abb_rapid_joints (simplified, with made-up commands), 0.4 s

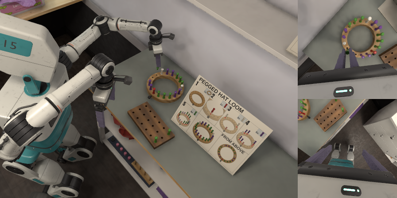R joints 149 10 -112 77 -32 98 -120, 372 -25 316, 0 0 -100, 0 -100 0, 128. L joints 112 66 -98 77 91 -95 28, 515 492 128, 16 5 -99, 30 -95 0, 14. Torso joints 212. Base. Camera 590 -592 1178, -6 61 -79, 98 19 8
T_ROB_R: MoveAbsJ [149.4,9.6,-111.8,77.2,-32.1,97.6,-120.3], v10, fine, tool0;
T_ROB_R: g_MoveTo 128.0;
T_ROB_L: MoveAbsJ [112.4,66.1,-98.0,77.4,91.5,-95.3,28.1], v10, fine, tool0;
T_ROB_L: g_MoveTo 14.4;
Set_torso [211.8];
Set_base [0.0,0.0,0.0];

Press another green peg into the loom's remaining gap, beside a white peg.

T_ROB_R: MoveAbsJ [149.4,9.5,-111.8,77.1,-32.1,97.7,-120.3], v10, fine, tool0;
T_ROB_L: MoveAbsJ [111.5,66.6,-98.2,77.9,90.8,-94.3,28.6], v10, fine, tool0;
T_ROB_L: g_MoveTo 0.4;
Set_base [-0.1,0.0,0.0];
